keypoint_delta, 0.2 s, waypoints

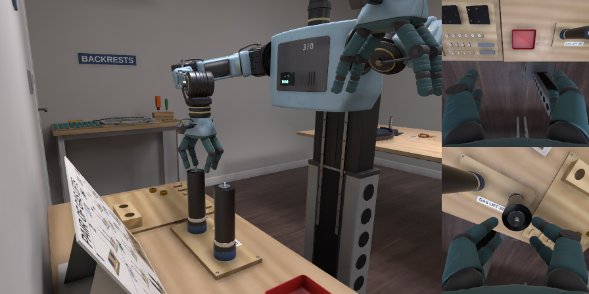R -58 221 792, 0 100 0, -83 0 55, 50, tips 19 -34 131, 19 33 131, -19 32 131, -19 -32 131. L 242 4 447, 0 100 0, -51 0 86, 112, tips 19 66 131, 19 -66 131, -19 -66 131, -19 66 131. Base. Camera 416, 0 21 98, 100 0 0

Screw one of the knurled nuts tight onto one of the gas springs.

R500500500504500497496500502t500499500i500503501m500504500r500496500 L500500500 B500500500
